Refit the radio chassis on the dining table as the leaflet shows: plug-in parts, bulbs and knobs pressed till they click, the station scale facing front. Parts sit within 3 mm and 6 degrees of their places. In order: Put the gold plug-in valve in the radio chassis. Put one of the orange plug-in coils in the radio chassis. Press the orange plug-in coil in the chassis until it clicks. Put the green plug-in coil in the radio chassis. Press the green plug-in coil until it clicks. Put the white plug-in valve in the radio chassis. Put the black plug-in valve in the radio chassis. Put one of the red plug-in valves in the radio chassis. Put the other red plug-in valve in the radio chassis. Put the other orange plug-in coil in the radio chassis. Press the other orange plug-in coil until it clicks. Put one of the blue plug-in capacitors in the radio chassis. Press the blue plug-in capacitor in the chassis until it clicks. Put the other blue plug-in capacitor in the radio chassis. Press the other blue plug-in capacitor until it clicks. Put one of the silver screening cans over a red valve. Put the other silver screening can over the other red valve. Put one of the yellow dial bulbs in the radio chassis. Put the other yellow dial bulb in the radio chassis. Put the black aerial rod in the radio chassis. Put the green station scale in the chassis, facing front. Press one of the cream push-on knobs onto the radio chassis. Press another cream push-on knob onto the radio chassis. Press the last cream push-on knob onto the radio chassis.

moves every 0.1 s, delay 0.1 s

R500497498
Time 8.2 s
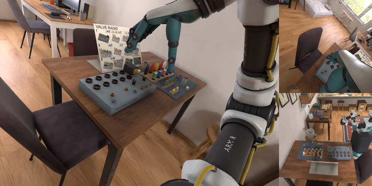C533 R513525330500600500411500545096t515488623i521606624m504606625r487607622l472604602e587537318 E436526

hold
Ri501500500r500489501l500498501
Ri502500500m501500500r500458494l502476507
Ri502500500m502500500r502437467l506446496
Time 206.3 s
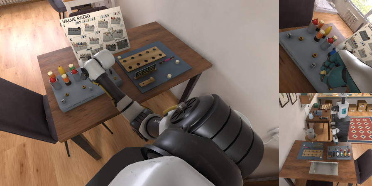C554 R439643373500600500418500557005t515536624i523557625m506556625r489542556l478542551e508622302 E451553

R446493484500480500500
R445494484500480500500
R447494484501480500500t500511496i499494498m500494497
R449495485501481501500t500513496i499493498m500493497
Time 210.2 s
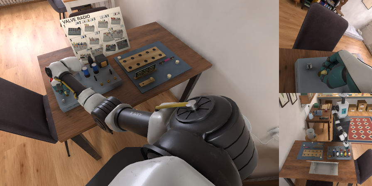C554 R400654363501600501401501510003t515536624i524556625m506554624r490543556l478542551e476605304 E451553

Ri497489495
hold
R501507498
R500503498
R500498499
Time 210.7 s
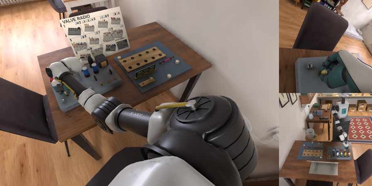C554 R400655363501600501401501510002t515538623i524556625m506553624r490543556l478542551e477605304 E451553

R499494499
R499493499
hold
R499493498501500500500
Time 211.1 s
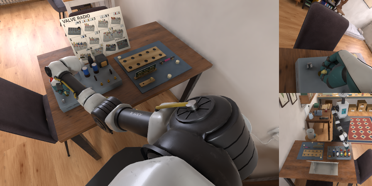C554 R401654362503600500401503510002t515538624i524557625m506554624r490543556l478542551e477605303 E451553

hold
hold
R499494499t502518493i497491497m500491496
R500493499t501506498i499497499m500497499
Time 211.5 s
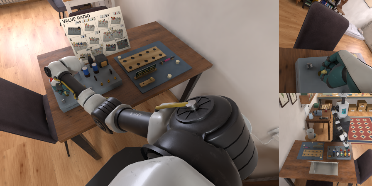C554 R401654362503600500401503510002t515538624i524557625m506554624r490543556l478542551e477605302 E451553

R501481499t500499500i500501500m500501500
R505468500t500497500i500503500m500503500
R516468503t500496499i500504499m500505499
R529482507t500491500i500508500m500510500r500498504l500499502
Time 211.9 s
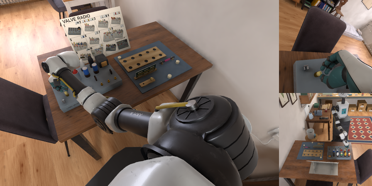C554 R402646362502600501401502510007t515535624i524559625m506557625r490543556l478542551e477605303 E451553

R542493512m500509500r500499504l501498505
R551500515499500500500t500495501r500498507l500499504
R556503516
R555503516r500501503l500500502
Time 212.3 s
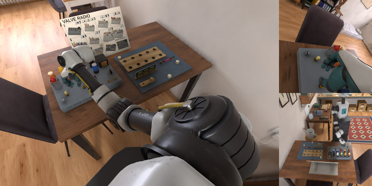C554 R419644368502600501401502510024t515527624i524566625m506566625r490541562l478540556e488611306 E451553

R554503516500500500500r500500502
R555503516r500500502l500500502
R555503516
R555503516r500500501l501500501
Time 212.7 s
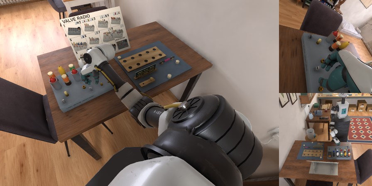C554 R441645375502600501401502510024t515527624i524566625m506567625r490541565l478540558e507616312 E451553

R554504516l501500501
R555504516i499500500
R554504516500500501500l500499501
R554504516
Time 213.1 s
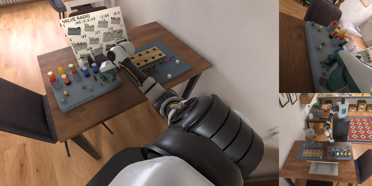C554 R462647381502600501401502510024t515527624i524567625m506567625r490541566l479540559e530614318 E451553

R555504516
R554504515
R555504516
R554504516
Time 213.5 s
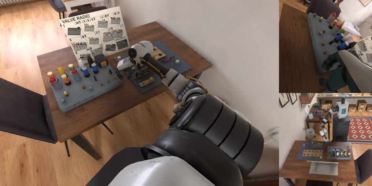C554 R484650388501600501401501510024t515527624i523567625m506567625r490541566l478539559e552604323 E451553

R555504517500500501500
R554504516
R554504516
R550505514
